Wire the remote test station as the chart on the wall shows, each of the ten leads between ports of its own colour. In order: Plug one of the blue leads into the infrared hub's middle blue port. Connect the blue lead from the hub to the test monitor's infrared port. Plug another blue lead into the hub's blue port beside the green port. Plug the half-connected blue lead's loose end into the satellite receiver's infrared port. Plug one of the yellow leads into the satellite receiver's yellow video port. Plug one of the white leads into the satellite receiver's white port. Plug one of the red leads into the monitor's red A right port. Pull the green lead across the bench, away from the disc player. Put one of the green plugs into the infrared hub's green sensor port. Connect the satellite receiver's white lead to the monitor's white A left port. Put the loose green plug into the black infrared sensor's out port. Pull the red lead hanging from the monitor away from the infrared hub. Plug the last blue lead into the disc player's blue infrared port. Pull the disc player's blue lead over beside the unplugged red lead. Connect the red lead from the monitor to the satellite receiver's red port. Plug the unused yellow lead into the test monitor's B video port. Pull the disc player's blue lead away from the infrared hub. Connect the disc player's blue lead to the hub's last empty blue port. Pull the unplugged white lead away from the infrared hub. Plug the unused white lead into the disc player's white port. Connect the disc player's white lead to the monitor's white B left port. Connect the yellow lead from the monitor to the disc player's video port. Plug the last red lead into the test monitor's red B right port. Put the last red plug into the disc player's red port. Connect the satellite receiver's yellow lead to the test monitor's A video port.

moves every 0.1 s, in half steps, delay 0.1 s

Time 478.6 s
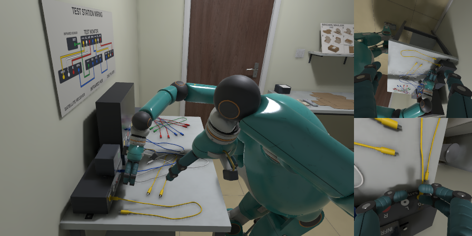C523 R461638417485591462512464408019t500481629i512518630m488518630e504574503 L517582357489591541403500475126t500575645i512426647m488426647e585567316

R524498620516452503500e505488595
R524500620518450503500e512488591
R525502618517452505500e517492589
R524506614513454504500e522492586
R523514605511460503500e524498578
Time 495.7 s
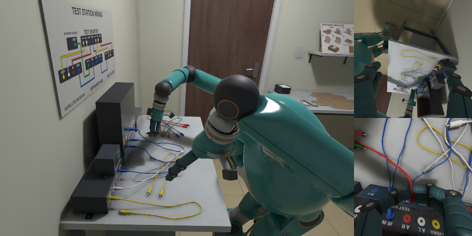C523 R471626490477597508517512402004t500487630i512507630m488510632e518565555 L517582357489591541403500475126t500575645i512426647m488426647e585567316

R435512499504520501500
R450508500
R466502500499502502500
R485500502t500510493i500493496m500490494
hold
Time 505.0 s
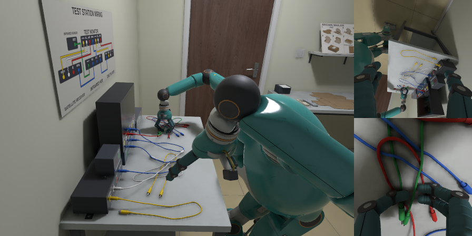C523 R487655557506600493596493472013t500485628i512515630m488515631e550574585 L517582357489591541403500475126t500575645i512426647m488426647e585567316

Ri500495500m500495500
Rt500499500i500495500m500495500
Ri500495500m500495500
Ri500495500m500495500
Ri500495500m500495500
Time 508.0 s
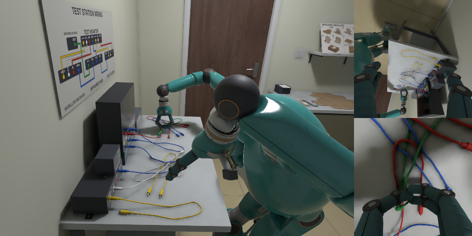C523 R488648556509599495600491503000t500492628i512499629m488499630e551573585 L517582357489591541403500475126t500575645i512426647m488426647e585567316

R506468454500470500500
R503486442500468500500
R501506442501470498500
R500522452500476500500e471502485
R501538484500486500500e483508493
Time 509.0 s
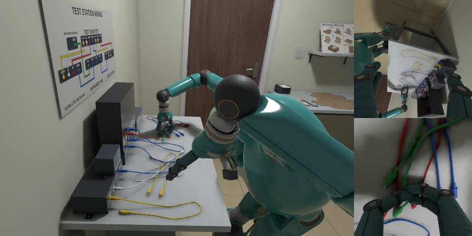C523 R489653545510599498594491533000t500493628i512498629m488499630e546574582 L517582357489591541403500475126t500575645i512426647m488426647e585567316

hold
hold
Rt500511493i500493495m500491494
Rt500502498i500504499m500502498
Rt500492501i500514501m500514501
Rt500488502i500519502m500516501
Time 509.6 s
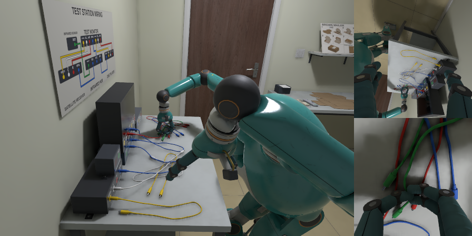C523 R489653546510599498594491533000t500493628i512498629m488500630e546574583 L517582357489591541403500475126t500575645i512426647m488426647e585567316

Rt500486504i500520502m500518502
Rt500491502i500515501m500513501
Rt500498500i500511500m500509500
Ri500501500m500501500
Ri500497500m500497499
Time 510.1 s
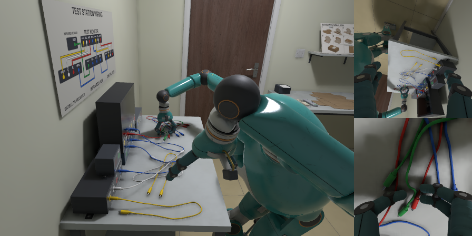C523 R489653546510599498594491533024t500480630i512521630m488521631e546574583 L517582357489591541403500475126t500575645i512426647m488426647e585567316

Rt500501500i500495500m500496500
R499492498500502500500
R499476496498504499500
R498470485497514497500
R495474469493530496500
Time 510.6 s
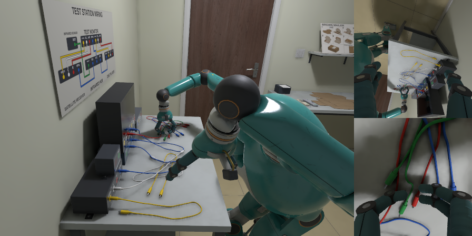C523 R489651545510599497594491532019t500481630i512518630m488518631e546574583 L517582357489591541403500475126t500575645i512426647m488426647e585567316

R492482456491542495500
R492490452489548495500
R494496452489546495500
R494498457491540495500
R496500463492530498500
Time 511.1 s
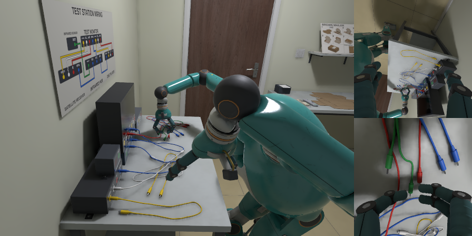C523 R487646533511598485599488496019t500481630i512518630m488518631e543574581 L517582357489591541403500475126t500575645i512426647m488426647e585567316

R497500470494520500500
R498500480496512499500
R498500491498506499500
hold
hold
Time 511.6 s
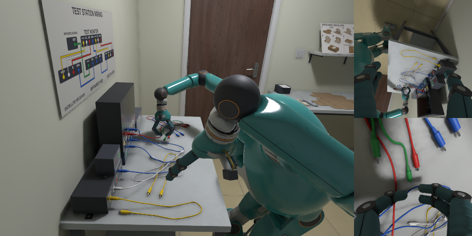C523 R487646526509597478597486478019t500481630i512518630m488518631e542575580 L517582357489591541403500475126t500575645i512426647m488426647e585567316

hold
hold
R505488506500496500500
R512480510500492500500
R512496510500492500500
R505516510500494500500e504498501
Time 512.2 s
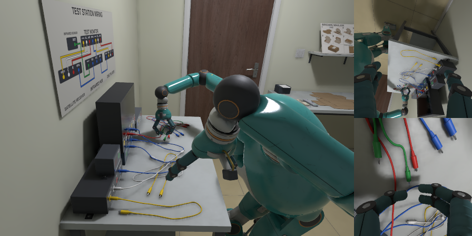C523 R488644527510597478597486481019t500481630i512518630m488518631e543574581 L517582357489591541403500475126t500575645i512426647m488426647e585567316

R502516507e502496501
hold
hold
hold
R497506510505500504500
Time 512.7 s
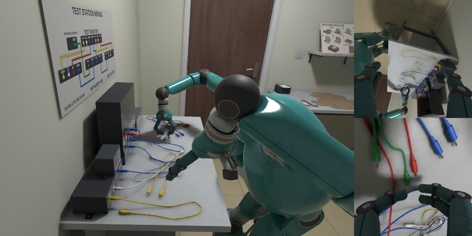C523 R489646529510597479598486484019t500481630i512518630m488518631e544573581 L517582357489591541403500475126t500575645i512426647m488426647e585567316

R494514519508500509500
R493520523509500511500
R494526521511500512500
R496526513508500509500
R498522506
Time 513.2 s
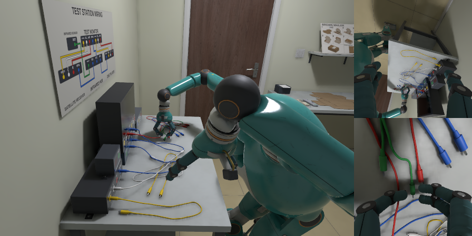C523 R487651534503599486598495483019t500481630i512518630m488518631e546574582 L517582357489591541403500475126t500575645i512426647m488426647e586567316

R497518503
R493516504
R489514503i500502502
R485510502i500503503
R484510504i500503504
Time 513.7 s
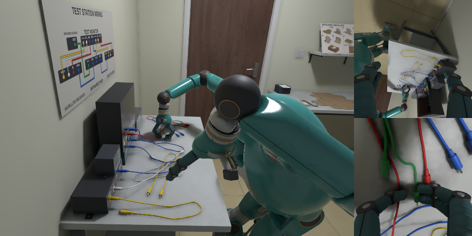C523 R485654535502599487598496483018t500481630i512516628m488518631e544575582 L517582357489591541403500475126t500575645i512426647m488426647e586567316

R486510504498500499500i500503504
R497512503490500491500
R506514502482500484500i500502503
R508514500485500489500
hold
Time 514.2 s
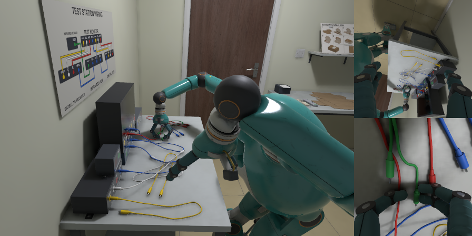C523 R483655535508598480598488484019t500481630i512517631m488518631e542578581 L517582357489591541403500475126t500575645i512426647m488426647e586567316

R506512500
Ri500503502
Rt500505500i500497501m500496500
Ri500495500m500495500
Rt500505500m500495500
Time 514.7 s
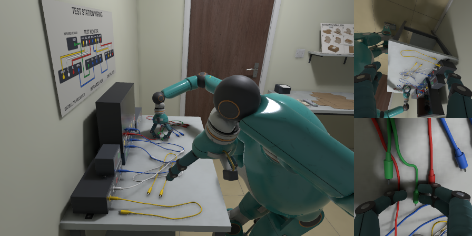C523 R483655535510597478598487484018t500481629i512516631m488517631e542578581 L517582357489591541403500475126t500575645i512426647m488426647e586567316

Rt500504500i500495500m500495500
Rt500503500m500495500
Rt500503500i500496500m500495500
Rt500504500i500496501m500495500
Rt500499500i500496501m500499500
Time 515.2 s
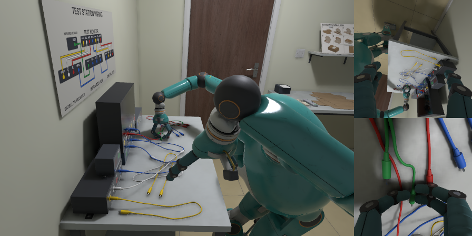C523 R484655535510597478598486484006t500487629i512511630m488510631e542578581 L517582357489591541403500475126t500575645i512426647m488426647e586567316

hold
Ri500496501
Rt500505497i500499499m500495497
Rt500510495i500496497m500491495
R501512502t500514492i500493495m500488493
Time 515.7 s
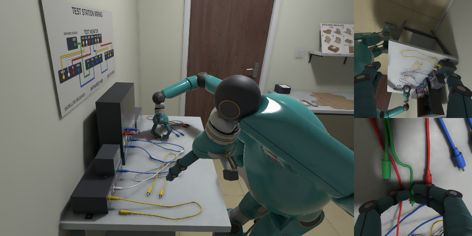C523 R484655535510597478598486484005t500486629i512507630m488509631e542578581 L517582357489591541403500475126t500575645i512426647m488426647e586567316

R502502501i500493496
R504490501
R502476501i500492496
R500466500t500512492i500493496m500488493
R500478500t500510494i500495497m500490494
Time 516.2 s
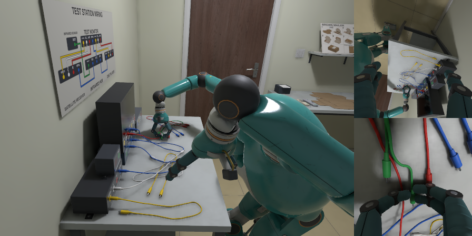C523 R484652535510597478598486484004t500487630i512508629m488510632e543577581 L517582357489591541403500475126t500575645i512426647m488426647e585567316

R500494500
hold
hold
R498478493500506500500
R494456484500514500500
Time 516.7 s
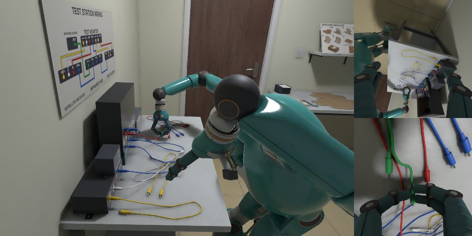C523 R484649535510597477598486484004t500487630i512508629m488510632e543576581 L517582357489591541403500475126t500575645i512426647m488426647e585567316

R491438468501524502500e503474497
R489432453501534502500e496474493
R488438428501546504500e487478488
R488452402503556505500e473482479
R489470386505562506500t500511493i500494497m500489494e455486468
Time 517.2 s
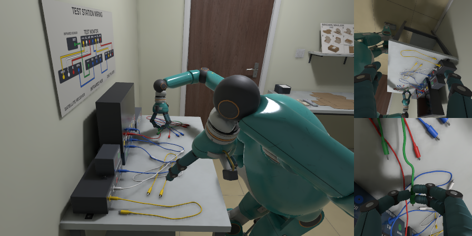C523 R481634523501597477590489458004t500487630i512508629m488510632e542570580 L517582357489591541403500475126t500575645i512426647m488426647e585567316

R493490379505568506500t500512492i500493496m500488493e439492452
R491496376504570507500t500513492i500492496m500487493e429490437
R491504378505570506500t500514491m500487492e420494419
R480518387505568506500e418502406
R465536402505562504500i500492495e424508398
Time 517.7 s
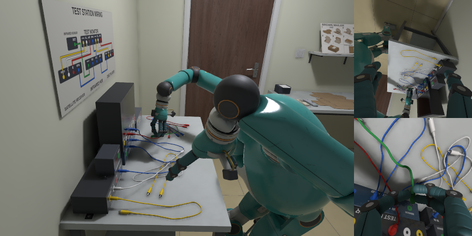C523 R478630491483598486548496412004t500487630i512508630m488510632e524567564 L517582357489591541403500475126t500575645i512426647m488426647e585567316

R451552439503550503500
R444564479503540503500
R444558500501530502500
R447544503500518500500
R458528502500508500500
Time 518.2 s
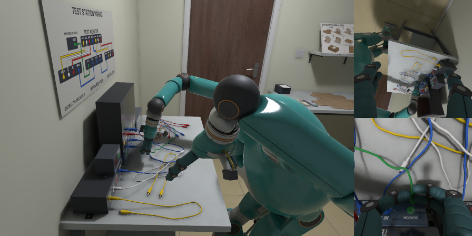C523 R465643476478597499506500400004t500487630i512508630m488510632e510574544 L517582357489591541403500475126t500575645i512426647m488426647e585567316

R468512501
R483502501t500512492i500493496m500488493
R494500500t500510493i500495497m500490494
hold
hold
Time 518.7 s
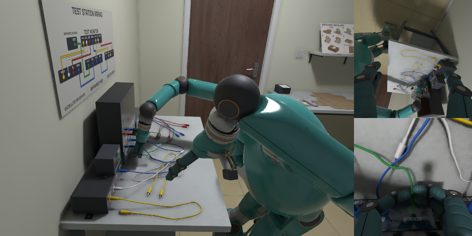C523 R458647477478597499502500400004t500487630i512508630m488510632e508577540 L517582357489591541403500475126t500575645i512426647m488426647e585567316

hold
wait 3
R496502501t500511493i500494497m500489494
R491502503t500512492i500493496m500488493
R489502503
R489500501
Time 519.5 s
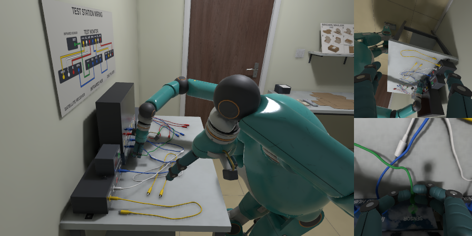C523 R457647477478597499503500400004t500487630i512508630m488510632e508577540 L517582357489591541403500475126t500575645i512426647m488426647e585567316

R492500500
R492500500
R492500500
R490500499
R485500500
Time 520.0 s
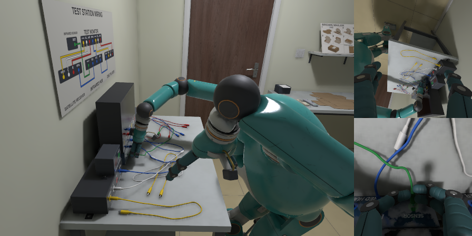C523 R454647477478597499502500400004t500487630i512508630m488510632e508578539 L517582357489591541403500475126t500575645i512426647m488426647e585567316

R481500501t500513491i500492495
R477498501t500515490i500491494m500486492
R477498501t500516488i500490493m500485491
R477496501i500489493
hold
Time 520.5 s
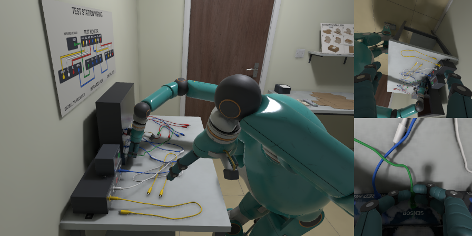C523 R452647477478598499503500400004t500488630i512508630m488510632e507578537 L517581357489591541403499475126t500575645i512426647m488426647e585567316

R492498500e501490498
R502500501
R504500501
Rt500515489i500489493m500486491
Rt500512492i500492495m500488493
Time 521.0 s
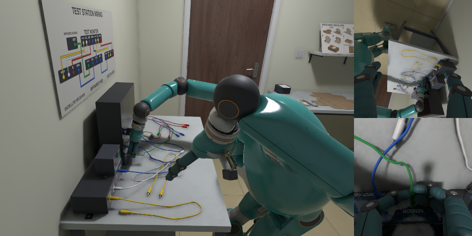C523 R451647477477597499503500400004t500487630i512508630m488510632e507577538 L517582357489591541403500475126t500575645i512426647m488426647e585567316

Rt500514490i500491494m500487492
R500502500t500516489i500489493m500485491
R489502501t500517488i500488492
R479500500t500515489i500489493m500486491
R475500501m500485491
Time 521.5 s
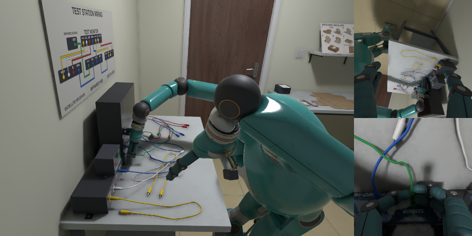C523 R451647477478598499503500400004t500487630i512508630m488510632e507577537 L517581357489591541403500475126t500575645i512426647m488426647e585567316

R473498500t500517488m500484490
R474498503
hold
R476500503
R485502502
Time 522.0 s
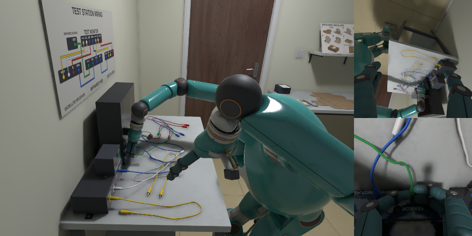C523 R449647477479598499503500400004t500487630i512508630m488510632e507578536 L517581357489591541403499475126t500575645i512426647m488426647e586567316

R491502502
R498502501
R499502502
hold
hold
Rt500509495i500494497m500492496
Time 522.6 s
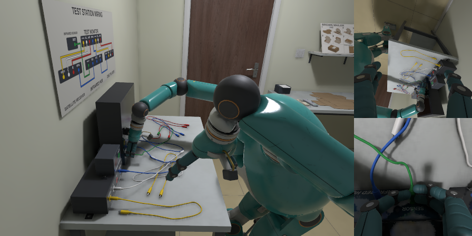C523 R449647477478597499503500400004t500487630i512508630m488510632e507578537 L517582357489591541403500475126t500575645i512426647m488426647e585567316

Rt500499500i500499500m500499500
Rt500498500i500501500m500501500
Rt500497500i500503500m500503500
Rt500496500i500505500m500505500
Rt500494499i500509500m500509499
Rt500496499i500509501m500507499
Rm500504499
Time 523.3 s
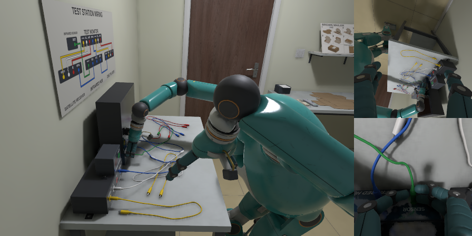C523 R449647478478597499502500400013t500483630i512512629m488514632e507578537 L517582357489591541403500475126t500575645i512426647m488426647e585567316

Ri500502501
hold
R504500499t500501500
R509502498m500499499
R506502500
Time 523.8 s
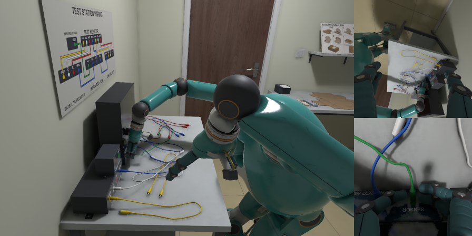C523 R450647477478597499503500400020t500481629i512518631m488518631e507578537 L517582357489591541403500475126t500575645i512426647m488426647e585567316

hold
R502500501
hold
R500500500
Rt500504500i500495500m500495500
hold
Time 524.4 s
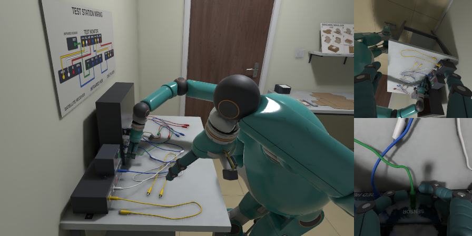C523 R451647477478597499502500400019t500482629i512518631m488517630e507578537 L517582357489591541403500475126t500575645i512426647m488426647e585567316

Rt500504500i500495500
Rt500503500i500495500m500495500
Rt500503500i500495500m500495500
Rt500503500i500495500m500495500
Rt500498500i500495500m500500501
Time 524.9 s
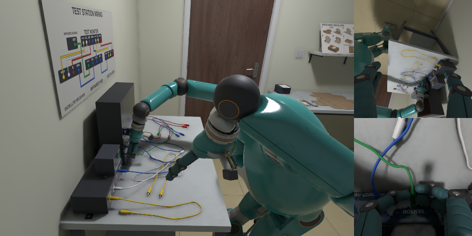C523 R451647477478597499502500400007t500487630i512511631m488511630e507578537 L517582357489591541403500475126t500575645i512426647m488426647e585567316

Ri500495500
Rt500503498i500498498m500497498
Rt500505498i500498498m500496498
hold
hold
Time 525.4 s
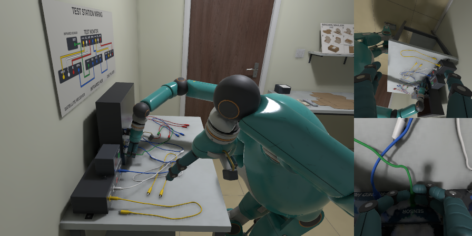C523 R451647477478597499503500400005t500487629i512507630m488510631e507578537 L517582357489591541403500475126t500575645i512426647m488426647e585567316

R498500501t500505498m500496498
R491500502i500497498
R489498501t500506497m500495497
R487498500
R487498500t500507497i500495498m500493497
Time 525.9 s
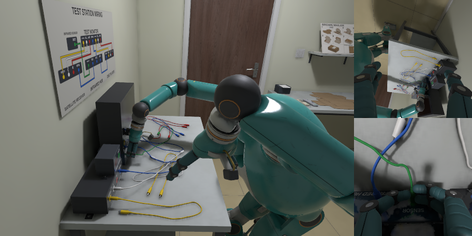C523 R450647477478598499503500400004t500487629i512508630m488510631e507578537 L517582357489591541403500475126t500575645i512426647m488426647e585567316

hold
R496500501t500508496i500494497
R504502501
R508502500t500509495i500493496m500492496
Rt500509494m500491495
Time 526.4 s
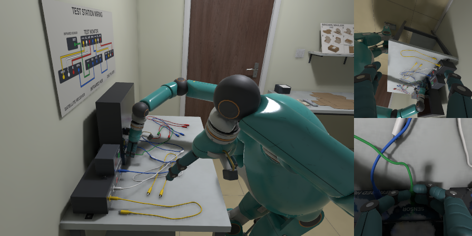C523 R450647477477597499503500400004t500488630i512508631m488510632e507578537 L517582357489591541403500475126t500575645i512426647m488426647e585567316

Rt500510494i500492495m500490495
hold
Rt500511493i500491495m500489494
Rt500509494i500493496m500491495
Rt500503497i500499498m500497497
Rt500496500i500507499m500505499
Rt500493501i500510500m500507499
Rt500493501i500510500m500508499
Rt500496500i500505500m500505500
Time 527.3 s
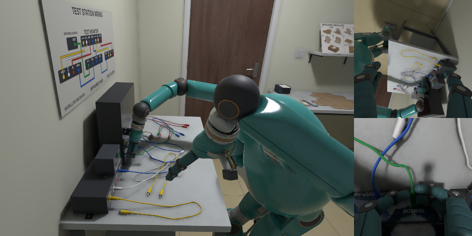C523 R451647477478597499503500400011t500485630i512513630m488513630e507578537 L517582357489591541403500475126t500575645i512426647m488426647e585567316

Ri500502500m500502500
hold
R504492499
R515476500
R531464501498508499500
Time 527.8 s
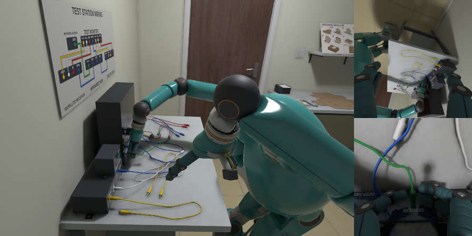C523 R451646477478597499502500400020t500481630i512518630m488518630e507578538 L517582357489591541403500475126t500575645i512426647m488426647e585567316

R550462500496522499500e512470522
R565466501492540500500e516472530
R570478504487556500500e517478532
R565484513485558500500e520484537
R554484523487552500500e523484540
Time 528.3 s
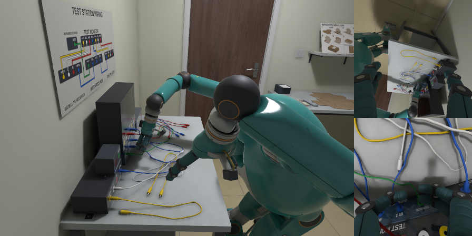C523 R467638478477597499469492405019t500481630i512518630m488518630e511571545 L517582357489591541403500475126t500575645i512426647m488426647e585567316

R539492522490540499500
R525512514494522500500
R515522507498510499500
R506512502
hold
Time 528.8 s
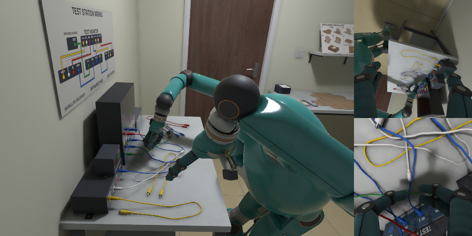C523 R475638482476597499446486417019t500481630i512518630m488518630e515570552 L517582357489591541403500475126t500575645i512426647m488426647e586567316

hold
hold
R519504499
R535512500
R533534502501498502500
R522556503
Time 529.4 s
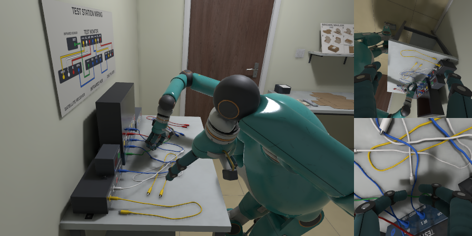C523 R479640482477597499446486417019t500481630i512518630m488518630e515570553 L517582357489591541403500475126t500575645i512426647m488426647e586567316

R510556501
R501542498
R491522495
R484506491
R480498490
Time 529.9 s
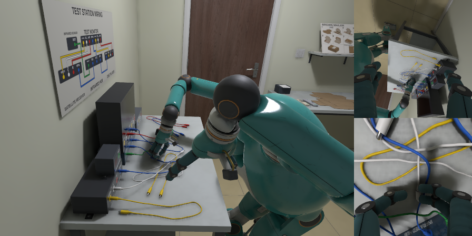C523 R481652482476597499447486416019t500481630i512518630m488518630e514577552 L517582357489591541403500475126t500575645i512426647m488426647e586567316

R482500490e493494488
R489510495
R496518499
R502520501
R500516500
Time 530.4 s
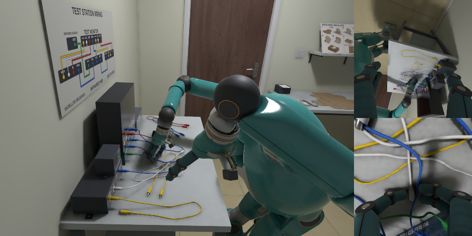C523 R478654480476597499447486416019t500481630i512518630m488518630e512578550 L517582357489591541403500475126t500575645i512426647m488426647e585567316

R500510500
Rt500500501
hold
hold
Rt500504501i500495500m500495500
hold
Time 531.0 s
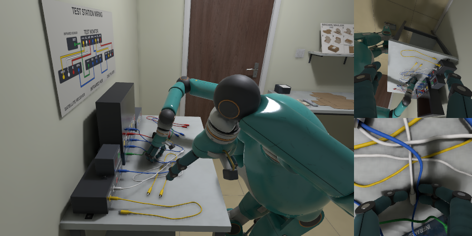C523 R478655480476597500447486416019t500482628i512518630m488518630e512578550 L517582357489591541403500475126t500575645i512426647m488426647e585567316

hold
Rt500502501i500496500m500495500
Rt500497501i500496500m500495500
Ri500496500m500495500
Rt500497501i500496500m500495499
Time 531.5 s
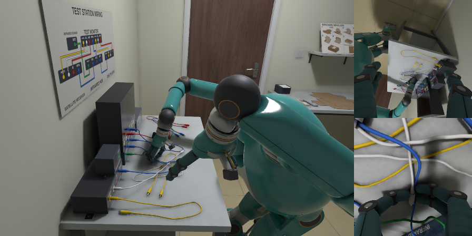C523 R478655480476597499447486416010t500485628i512513630m488512631e512579550 L517582357489591541403500475126t500575645i512426647m488426647e585567316

Ri500496501m500494500
Ri500496501
Ri500495500m500494499
Ri500495500m500494499
Ri500495500m500499499
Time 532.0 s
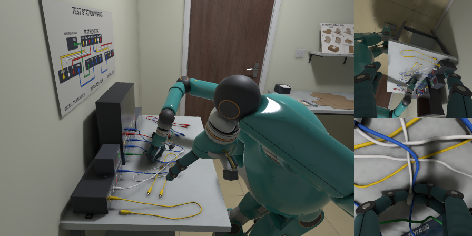C523 R477655480475597499447486416009t500482629i512509631m488508632e512579549 L517582357489591541403500475126t500575645i512426647m488426647e585567316

Ri500495500
Ri500494499
hold
Ri500497499
Rt500507498i500496498m500495497
